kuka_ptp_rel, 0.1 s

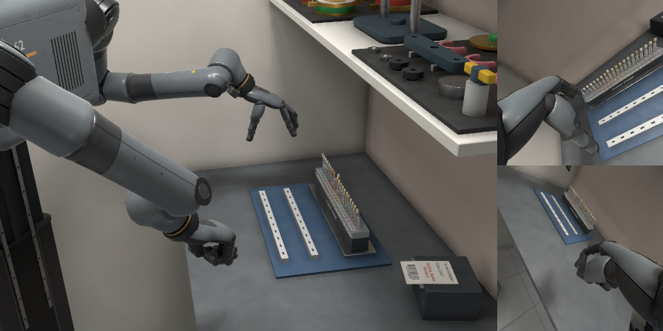R joints 92 47 -120 103 -118 9 -145, 441 -18 158, 1 0 -100, 46 89 0, 0, tips 36 77 95, 30 110 121, 6 41 65, -13 37 59. L joints -35 28 19 129 16 -64 33, 349 513 206, 5 3 -100, -81 -58 -5, 96, tips 17 13 122, 29 -102 125, 6 -107 125, -18 -107 121. Torso joints 877. Base. Camera 890 -783 804, -38 81 -44, 91 41 -4

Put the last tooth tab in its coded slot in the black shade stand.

R: PTP_REL {A1 -0.04, A2 0.06, A3 0.05, A4 0.05, A5 -0.06, A6 0.04, A7 0.00}
L: PTP_REL {A1 -0.19, A2 -0.03, A3 0.21, A4 0.06, A5 0.21, A6 0.09, A7 -0.16}
